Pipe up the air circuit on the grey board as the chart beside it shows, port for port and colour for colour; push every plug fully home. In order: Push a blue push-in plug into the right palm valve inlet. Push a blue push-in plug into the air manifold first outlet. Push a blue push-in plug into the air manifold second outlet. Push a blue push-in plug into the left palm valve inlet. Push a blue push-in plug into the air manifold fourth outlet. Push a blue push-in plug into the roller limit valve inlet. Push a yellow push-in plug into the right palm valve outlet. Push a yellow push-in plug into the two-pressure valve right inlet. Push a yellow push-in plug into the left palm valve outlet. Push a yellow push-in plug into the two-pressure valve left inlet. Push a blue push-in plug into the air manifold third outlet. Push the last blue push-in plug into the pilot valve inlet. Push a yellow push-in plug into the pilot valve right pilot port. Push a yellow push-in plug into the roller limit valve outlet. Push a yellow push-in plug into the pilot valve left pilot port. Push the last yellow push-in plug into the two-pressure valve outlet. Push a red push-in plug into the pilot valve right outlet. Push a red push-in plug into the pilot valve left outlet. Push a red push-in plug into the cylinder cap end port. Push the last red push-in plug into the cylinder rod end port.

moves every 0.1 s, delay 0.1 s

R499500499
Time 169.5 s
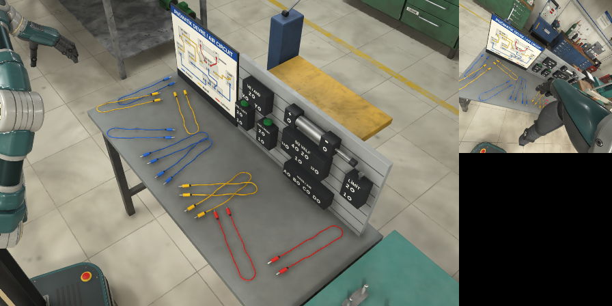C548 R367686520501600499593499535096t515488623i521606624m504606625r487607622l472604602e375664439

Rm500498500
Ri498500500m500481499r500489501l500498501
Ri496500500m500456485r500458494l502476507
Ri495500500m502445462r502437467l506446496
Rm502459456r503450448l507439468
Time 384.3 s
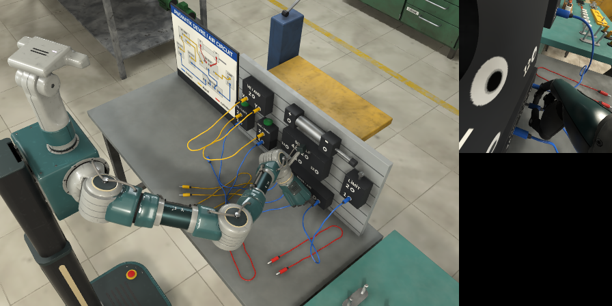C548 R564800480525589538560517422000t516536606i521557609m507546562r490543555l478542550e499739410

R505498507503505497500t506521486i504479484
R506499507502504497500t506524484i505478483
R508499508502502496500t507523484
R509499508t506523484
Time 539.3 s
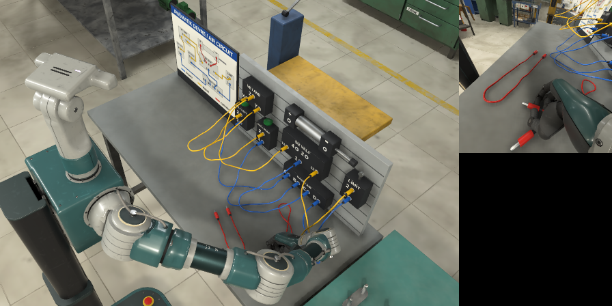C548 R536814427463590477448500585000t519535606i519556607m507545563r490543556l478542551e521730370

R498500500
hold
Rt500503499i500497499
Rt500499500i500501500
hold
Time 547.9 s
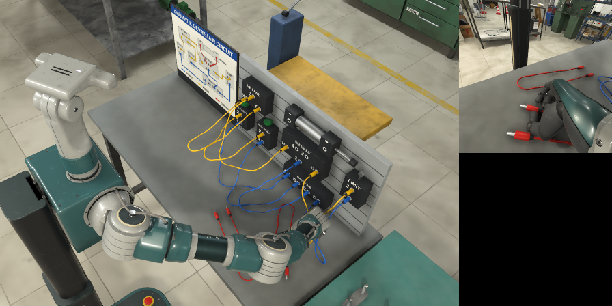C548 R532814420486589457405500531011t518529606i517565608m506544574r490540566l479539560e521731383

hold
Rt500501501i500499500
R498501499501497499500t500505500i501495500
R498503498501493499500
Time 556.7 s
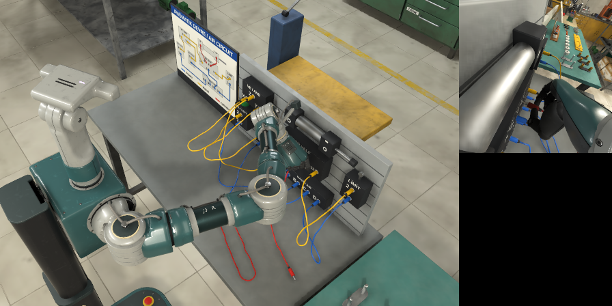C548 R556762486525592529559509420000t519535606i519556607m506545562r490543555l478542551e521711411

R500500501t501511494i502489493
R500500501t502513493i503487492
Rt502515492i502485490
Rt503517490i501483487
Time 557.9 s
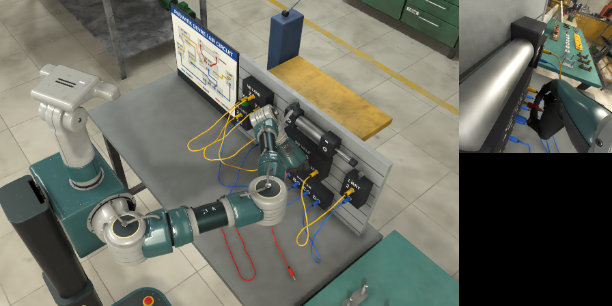C548 R556763486525592529559509420001t520535606i520556608m506545562r490543555l478542551e521712411

R501499502
Rt501509496i501490494
Rt502511494i502489492
Rt502513493i502487491
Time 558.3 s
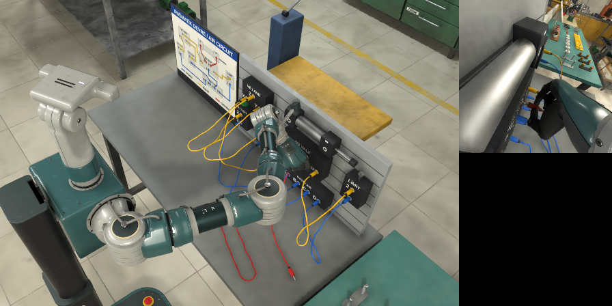C548 R556763486525592529559509420000t519535606i519556608m506545563r490543555l478542551e521712412

Rt502515492i503486490
Rt503517490i504484488
R498499499t503518489i504482487
R495499497
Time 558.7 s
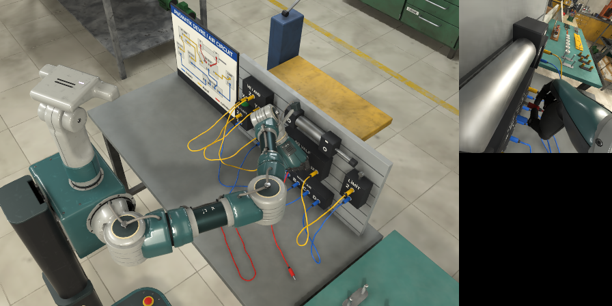C548 R556763486525592529559509420000t519536606i519556608m506545563r490543555l478542551e521712412

R495501497t503517490i504484488
R497503497t502513494i503488492m500500499
R500502499t501508496i502491494
R501501501t501507497i502492495
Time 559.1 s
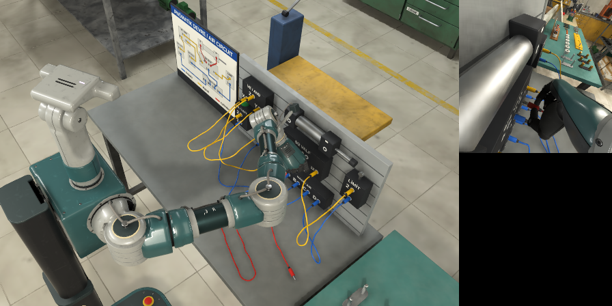C548 R556764485525592529559509420000t519536606i519556608m506545562r490543555l478542551e521712410

R501500503e499496504
R501499503
hold
Rt501509496i501490494m500500501
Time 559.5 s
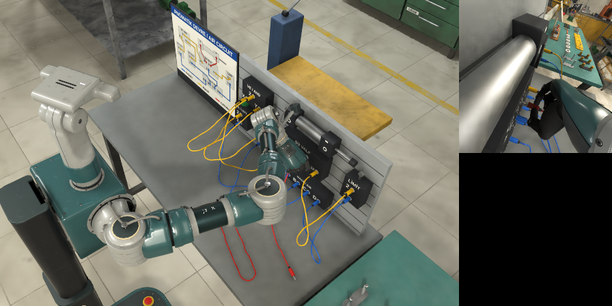C548 R557764486525592528559508420001t519535606i519556608m507545562r490543555l478542551e521711411

Rt502511494i502489492
Rt502513493i502487491
Rt503515492i504486490
R499500500t503516491i504484489
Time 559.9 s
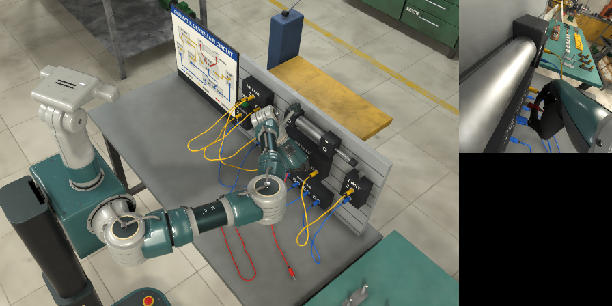C548 R557764486525592528559509420000t519535606i519556608m506545563r490543555l478542551e521711411

R498500500t503518489i504482487
R496500498t503516491i504484489
R495500497i503485489
R496501497t502511494i503489492m500500499
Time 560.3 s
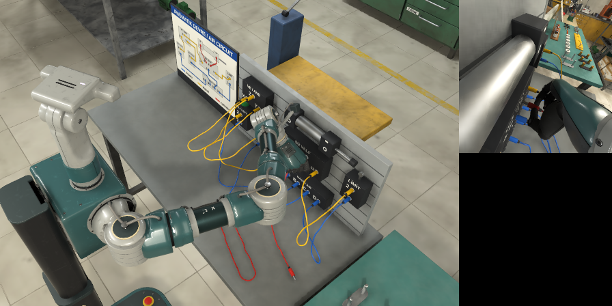C548 R556765486525592529559509420000t519535606i519556608m506545563r490543555l478542551e521711411

R498502499t501507497i502492495
R501502500
R501500502
R501499502
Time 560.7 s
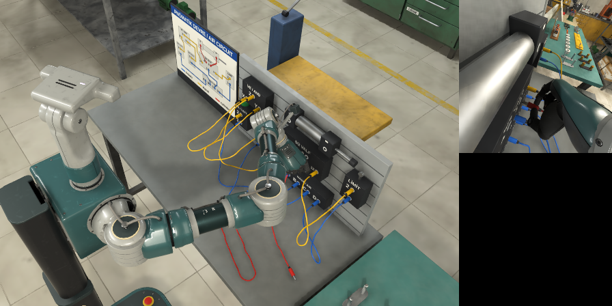C548 R557765485525592529559509420001t519535606i520556608m507545562r490543555l478542551e521712411

R500499502
hold
Rt501510495i501489493m500500501
Rt502512494i502488492
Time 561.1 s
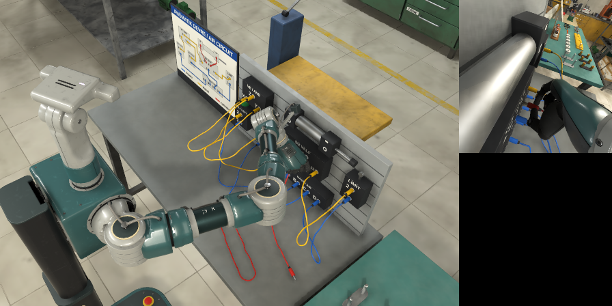C548 R557765485525592529559509420001t519535606i520556608m507545562r490543555l478542551e521712411

Rt502514493i502486490
R498499500
R496499498t502515492
R495497498t502514493
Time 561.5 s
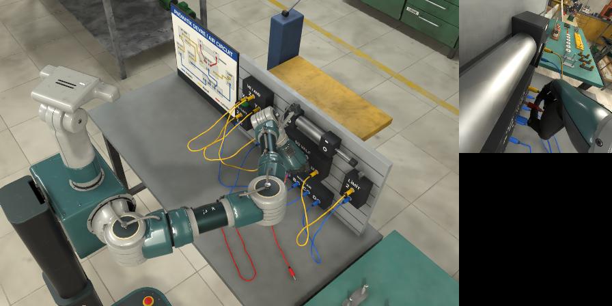C548 R557765486525592529559509420000t519535606i519556608m507545563r490543555l478542551e521712411

R495492500t502509496i502490494m500500499
R496491502t502507497i502492495
R498494503
R501498502t501508497
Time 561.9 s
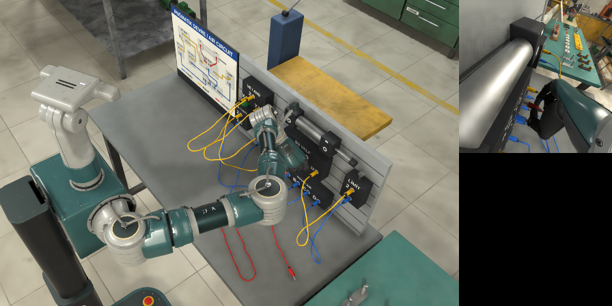C548 R555763486525592529559509420000t520535606i519556608m507545562r490543555l478542551e521711411

R502499502
hold
hold
hold
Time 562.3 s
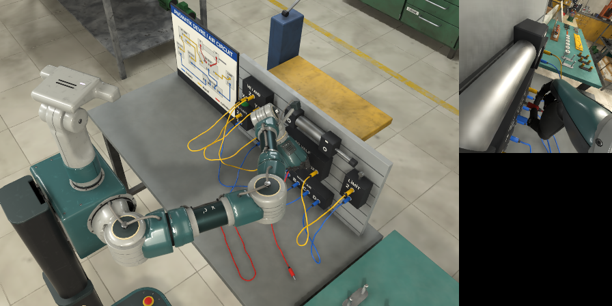C548 R556763486525592529559509420001t520535606i520556608m507545562r490543555l478542551e521711412

R500499501t501510495i501490493m500500501
R501499501i501489493
R501498501t501511495i502488493
R501499501
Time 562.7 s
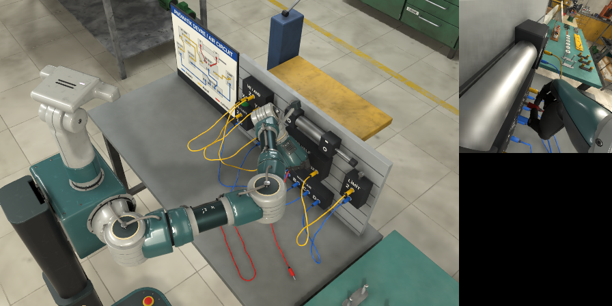C548 R557763487525592529559509420000t519535606i520556608m507545563r490543555l478542551e521711412

R501499502t502514493i502486490
R501499503500501500500t503517491i503484489
R503499503500503500500t503519489i504483487
R504499504500504500500t504521487i505481485
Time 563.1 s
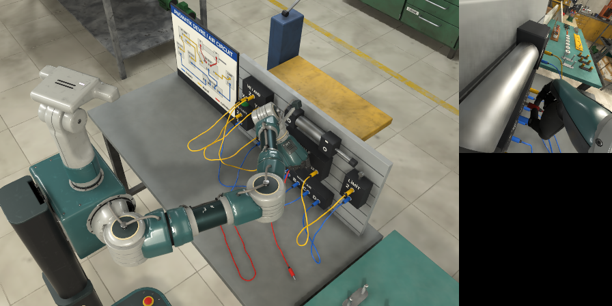C548 R557762487525593528558509419000t518535606i519556608m507545563r490543555l478542551e521711413

R505499505500504500500t504523485i505479483
R505499506500504499500t505524484i506478482
R507499507
R509499508
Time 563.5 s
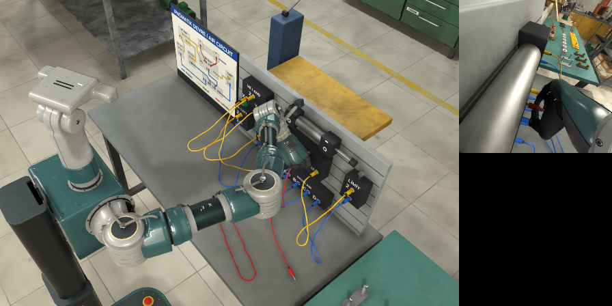C548 R558762488527593526554508416000t517536606i519556608m507545563r490543555l478542551e519711416

R509499507t504523484i505478483
R508500506
hold
hold
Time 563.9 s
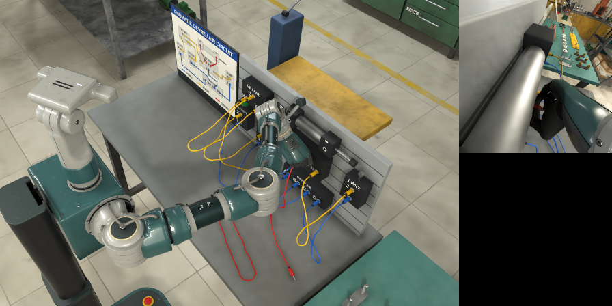C548 R560762489527592526554508416000t515537605i518557608m507545563r490543555l478542551e518712418

hold
R501500502t503512493i503487492
R499500500t501500500i500499500
R498500499t500499500i500501500
Rt500498500
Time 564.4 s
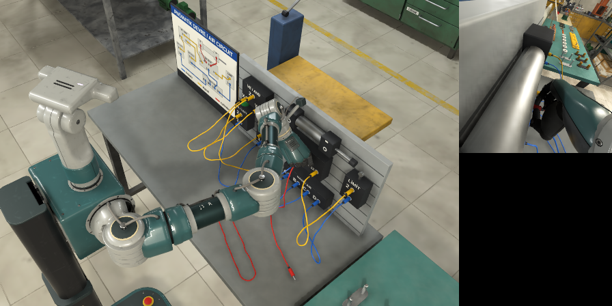C548 R560762489528592527554508416000t514536605i518557608m507545563r490543555l478542551e519712417

R497499500t500498500i500502500
R496497498t500497500i500502500
R494494497t501493501i499507499m500499504r500498504l500498503
R492492495t502495501i499507499m500498507r500499503l500499503
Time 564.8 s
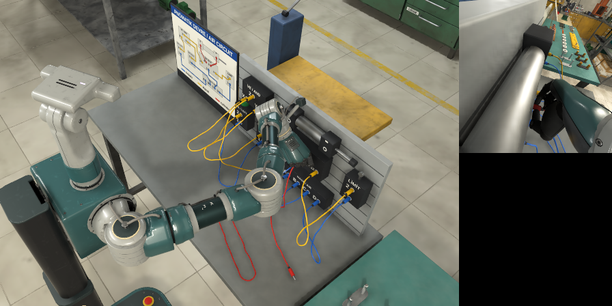C548 R560762489527592527554508416004t514534605i518560608m507545563r490543555l478542551e519711417

R489488491i499504500m500498507r500498507l501498506
R485486487t502500500m500500506r500499504l501499503e505492486
R479486483500499500500i500499500m500500505e506489483
R473489481500496500500t501500500r500500502l500500502
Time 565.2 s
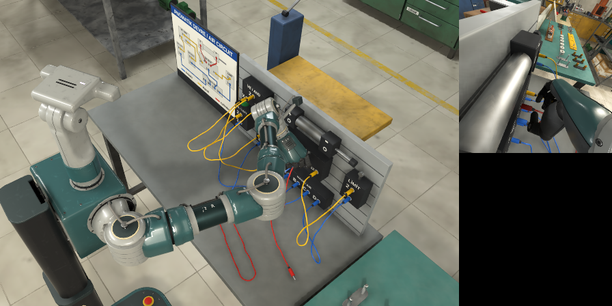C548 R556758485527592527554508416011t516529606i517566608m507543571r490541562l478540556e521709412

R467497480499491499500
R463505481499485499500r500500502
R459518483499478499500r500500502l500500502
R458527485500474498500
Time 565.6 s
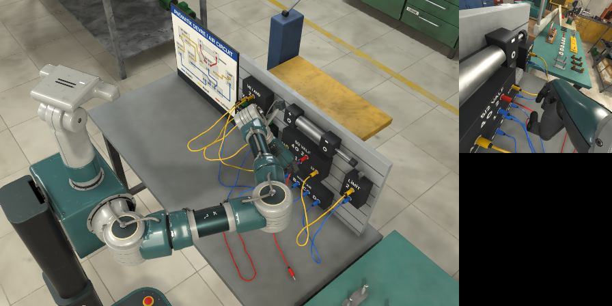C548 R543756477525592530564507424010t517529606i517565608m507543574r490541564l478540558e524708402

R457533487500471498500r500500502e504512472
R456535488500469498500l501499501
R455536488500468498500
R455536488501468499500e500514476
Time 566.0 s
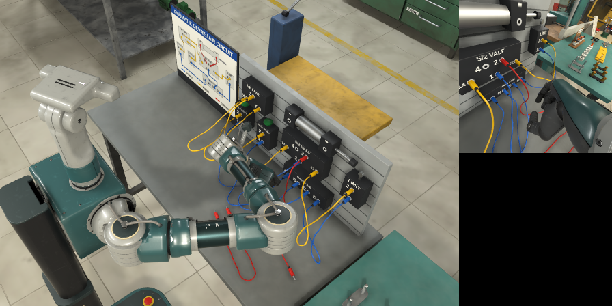C548 R525769472514591538590504456010t517529606i517565608m507543574r490541566l478539560e526713390

R456536489501469499500e500512478
R456536489501469499500
R457536489501470499500
R460536489502471499500
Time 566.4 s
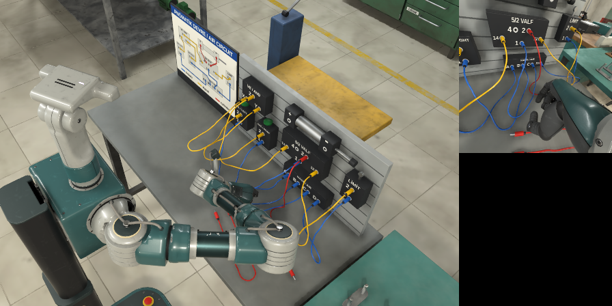C548 R506785467498591542600502500010t517529606i517565608m507543574r490541566l479539560e526719382

R467536491502476499500e496517487
R474536494502482499500e497516493
R483532498501488500500
R490527499500494500500
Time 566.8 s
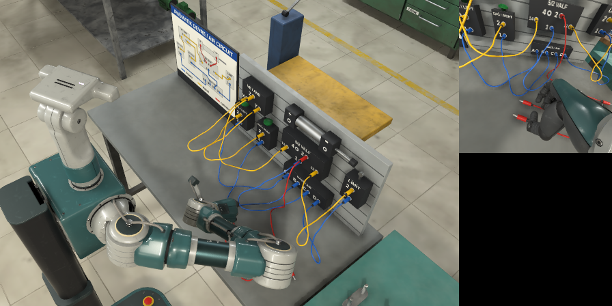C548 R491800463485590541594500535010t517529606i517565608m507543574r490541566l479539560e524727377

R496518500500498500500
R498512500e497511496
hold
hold
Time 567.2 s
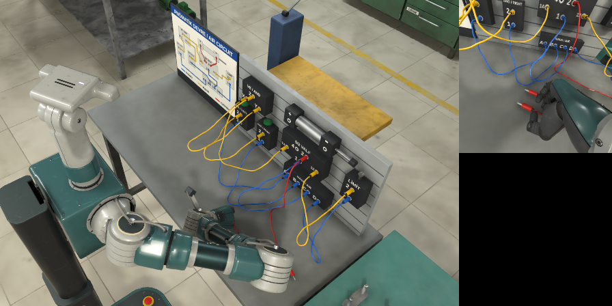C548 R489808463482590540592500540010t517529606i517565608m507543574r490541566l479539560e523733376

R500500500
hold
R499500500
R498500501
R498500503500501500500
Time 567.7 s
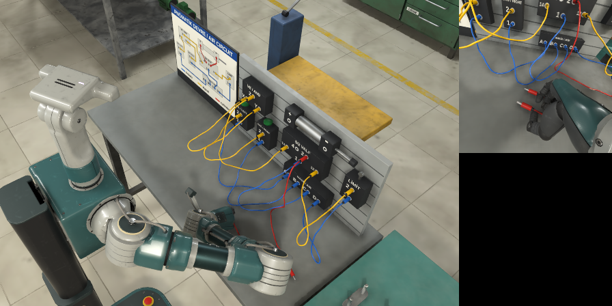C548 R489809463483590540592500540010t517529606i517565608m507543574r490541566l479539560e523733376

R498501504500502500500
R497502505500502500500
R497502505500503499500
R497502505500503499500
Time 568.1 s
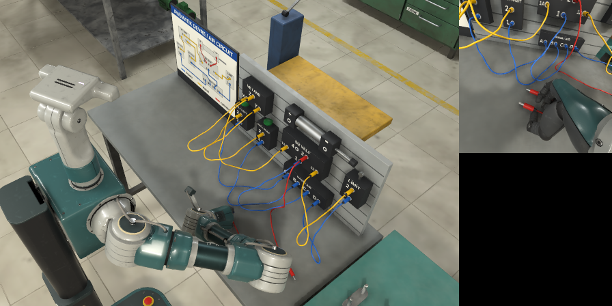C548 R488810464483590541593500537010t517529606i517565608m507543574r490541566l479539560e522735378

R497502505500503500500
R497503505
R498503504500502500500
R498504502
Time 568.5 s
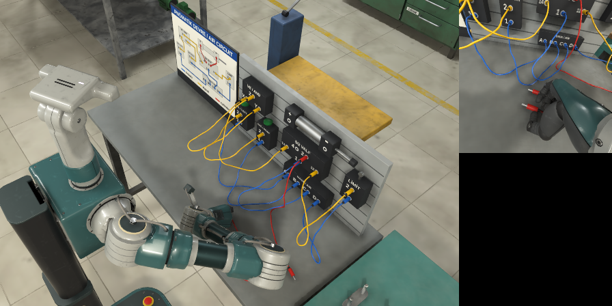C548 R488811466485590541594500534010t517529606i517565608m507543574r490541566l479539560e522737381

R498505501
R498505500
R499505500
R499506500
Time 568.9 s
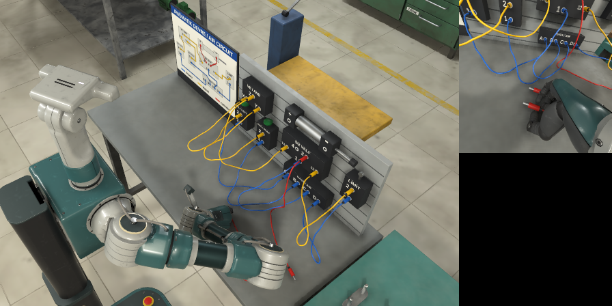C548 R488813467485590541594500533010t517529606i517565608m507543574r490541566l479539560e521739382

R499506500
R499505500e500500502
R499499500t500500501e500500499
R499499500e500500498
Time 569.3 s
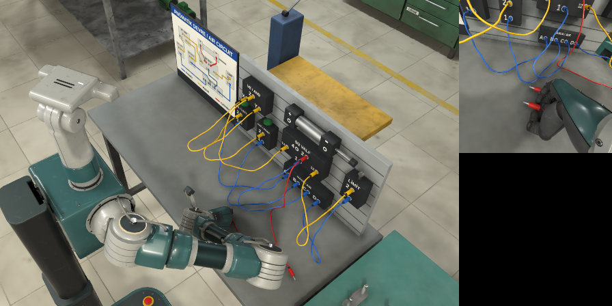C548 R488814467485590541594500533010t518529606i518565607m507543574r490541566l479539560e521739382

hold
hold
hold
hold
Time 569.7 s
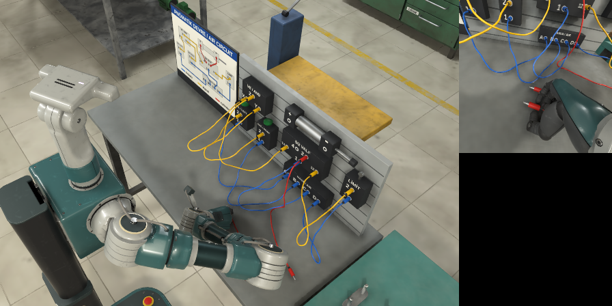C548 R488814467485590541594500533010t518529606i517565608m507543574r490541566l479539560e521740382

Rt500501500i500498500
Rt500505500i501495500
hold
Ri501495500
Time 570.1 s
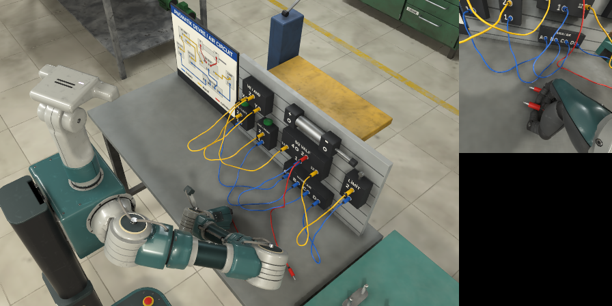C548 R488814467485590541594500533005t518533606i518561608m507543574r490541566l479539560e521740382

Ri500495500
Rt500501500i500495500
R499501500t500498500i500499500
R499503500t500500498i500498498r500500499l500500499
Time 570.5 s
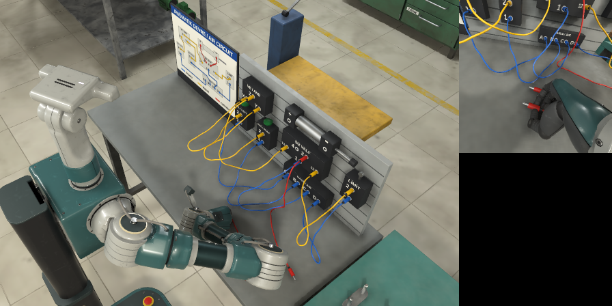C548 R488814467485590541594500533002t518534607i518557608m507543574r490541566l479539560e521740382

R498505500t500504497i501496497m500500497r500500497l500500497
R498506500t500507497i501494497l501500497
R498506500t500506498i501495498m500500497r500500497
R499506500i501494499m500500497r500500497l501501497
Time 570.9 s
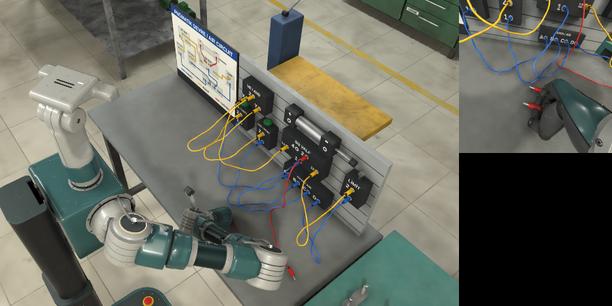C548 R488814467486590542594500533000t518535604i519557606m507543571r490541564l479539557e521740382

R499507500t500505499m500500497
Rm500500497r500500497l500500498
Ri501494498m500500497r500500497l500500498
hold
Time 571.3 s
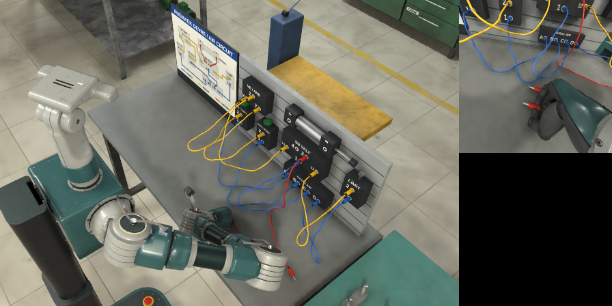C548 R488814467486590542594500533000t519535605i519556606m507543568r490540560l479539555e521740382

R498506500m500500497r500501497l500501498
hold
hold
R498507500m500501498r500501499l500501499
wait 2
R498505500t499507497i501492497r499501499
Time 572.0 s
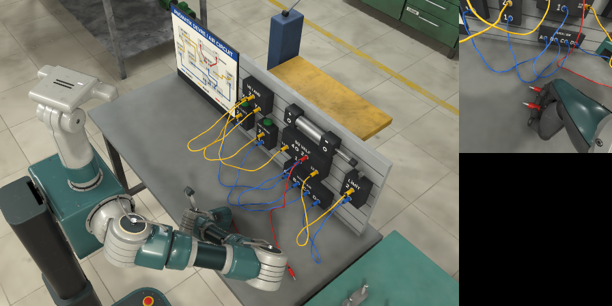C548 R488814467486590542594500533000t519535605i519556606m507544563r490542557l478541551e521740382

R498503500t500513493i502487493m500500501r499501500
R498497500t501517491i503484491
R499489500500501500500t501518490i503483490m500501500
R503478502500503499500t501517491i503484490r500501499e504489500
R507470503500507499500t501512494i502488493m500501499l500501499e505485502
